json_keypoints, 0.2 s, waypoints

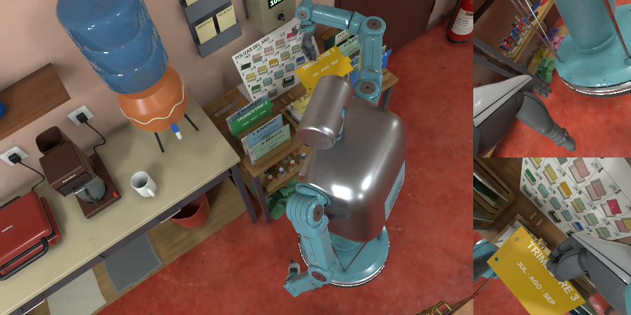R 384 -463 979, -71 36 -61, 55 -25 -79, 0, tips 18 53 117, 21 64 127, 4 61 126. L 104 322 406, -8 12 -99, -57 81 14, 96, tips 15 12 123, 21 -106 124, 4 -106 125. Base. Camera -131 630 2327, 37 -33 -87, -85 -51 -17
{"right": {"points": [469.6, -505.6, 1051.6, 378.8, -460.5, 986.6, 389.8, -465.5, 970.8], "thumb": [18.4, 53.2, 117.5], "index": [21.2, 63.7, 126.5], "middle": [4.4, 61.0, 126.4]}, "left": {"points": [113.6, 308.0, 525.2, 71.4, 369.3, 414.6, 137.0, 275.0, 398.2], "thumb": [15.2, 12.0, 123.1], "index": [21.2, -105.6, 124.2], "middle": [4.1, -106.2, 125.3]}, "base": [0.0, 0.0, 0.000]}

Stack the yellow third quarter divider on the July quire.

{"right": {"points": [486.3, -475.2, 1001.7, 389.4, -424.6, 951.2, 398.8, -427.8, 933.9], "thumb": [19.4, 61.2, 112.6], "index": [20.9, 57.8, 125.0], "middle": [4.9, 57.4, 125.2]}, "left": {"points": [113.8, 308.2, 525.3, 71.6, 369.5, 414.7, 137.2, 275.2, 398.3], "thumb": [15.1, 11.9, 123.1]}, "base": [0.1, 0.0, 0.000]}
